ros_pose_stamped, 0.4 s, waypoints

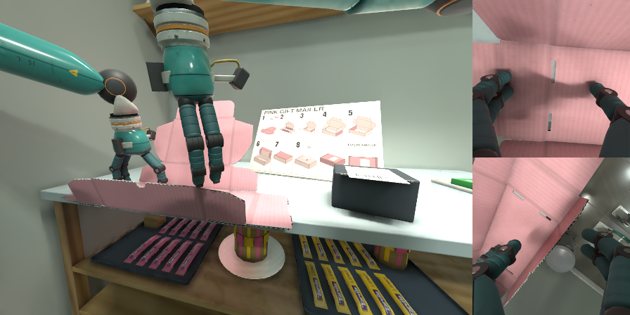R 406 139 909, 26 4 -96, -76 -61 -23, 81, tips 0 -50 146, 12 48 147, -12 48 147. L 514 360 820, 22 3 -97, 3 -100 -3, 104, tips 0 61 145, 12 -60 147, -12 -60 147. Base. Head 14 8. Camera 180 22 947, 96 24 -14, 24 -97 0
right_pose: {position: {x: 0.4059, y: 0.1386, z: 0.9090}, orientation: {x: -0.890, y: 0.437, z: -0.109, w: 0.078}}
right_gripper: {position: 0.0809}
right_thumb: {thumb_x: 0.0000, thumb_y: -0.0499, thumb_z: 0.1457}
right_index: {index_x: 0.0115, index_y: 0.0480, index_z: 0.1470}
right_middle: {middle_x: -0.0115, middle_y: 0.0483, middle_z: 0.1468}
left_pose: {position: {x: 0.5142, y: 0.3604, z: 0.8202}, orientation: {x: -0.993, y: -0.012, z: -0.113, w: 0.014}}
left_gripper: {position: 0.1040}
left_thumb: {thumb_x: 0.0000, thumb_y: 0.0612, thumb_z: 0.1453}
left_index: {index_x: 0.0115, index_y: -0.0600, index_z: 0.1465}
left_middle: {middle_x: -0.0115, middle_y: -0.0598, middle_z: 0.1465}
base: {forward: 0.0000, left: 0.0000, turn_left: 0.000}
head: {pan: 0.244, tilt: 0.140}

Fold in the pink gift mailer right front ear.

right_pose: {position: {x: 0.3877, y: 0.0970, z: 0.9024}, orientation: {x: -0.980, y: 0.152, z: -0.118, w: 0.055}}
right_gripper: {position: 0.0851}
right_thumb: {thumb_x: 0.0000, thumb_y: -0.0523, thumb_z: 0.1458}
right_index: {index_x: 0.0115, index_y: 0.0503, index_z: 0.1470}
right_middle: {middle_x: -0.0115, middle_y: 0.0501, middle_z: 0.1468}
left_pose: {position: {x: 0.5134, y: 0.3607, z: 0.8032}, orientation: {x: -0.994, y: -0.010, z: -0.105, w: 0.031}}
left_gripper: {position: 0.1093}
left_thumb: {thumb_x: 0.0000, thumb_y: 0.0668, thumb_z: 0.1455}
left_index: {index_x: 0.0115, index_y: -0.0604, index_z: 0.1469}
left_middle: {middle_x: -0.0115, middle_y: -0.0597, middle_z: 0.1472}
base: {forward: 0.0003, left: 0.0000, turn_left: 0.000}
head: {pan: 0.250, tilt: 0.143}
